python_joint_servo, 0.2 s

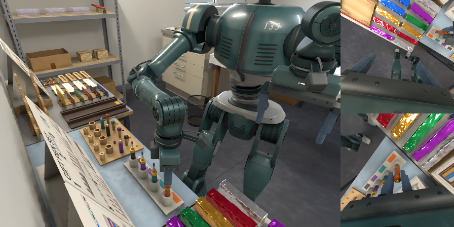R joints 61 12 -66 79 -122 99 108, 492 -30 902, 1 0 -100, 76 65 0, 20. L joints 107 54 -91 121 -75 96 -112, 371 200 1101, 0 0 -100, 0 -100 0, 110. Torso joints 439. Base. Camera 837 224 1355, -70 -51 -51, -60 80 2
right.servo_j([1.059, 0.209, -1.158, 1.386, -2.128, 1.733, 1.888])
right.gripper.move(0.020)
left.servo_j([1.873, 0.943, -1.588, 2.108, -1.302, 1.674, -1.962])
left.gripper.move(0.110)
torso.move(0.439)
base.move(0.000, 0.000, 0.000)

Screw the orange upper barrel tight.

right.servo_j([1.100, 0.227, -1.222, 1.391, -2.078, 1.693, 1.434])
